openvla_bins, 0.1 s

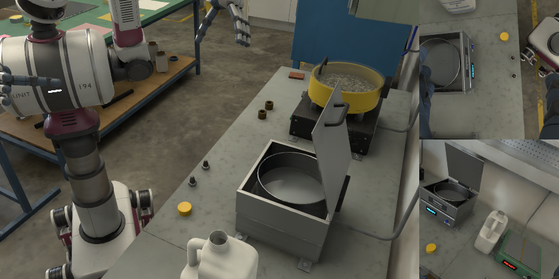R -366 -114 753, 99 15 -3, -6 22 -97, 126, tips 0 -102 125, 23 101 129, 0 101 129, -23 101 129. L 30 -284 979, -16 98 12, -80 -20 56, 126, tips 0 76 145, 23 -74 147, 0 -74 147, -23 -74 147. Camera 892, -1 -80 -60

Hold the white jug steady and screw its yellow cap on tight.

128 128 128 128 128 128 255 128 128 128 128 128 128 128 128 128 128 128 128 121 141 144 151 126 143 255 128 128 128 128 128 128 128 128 128 128 128 128
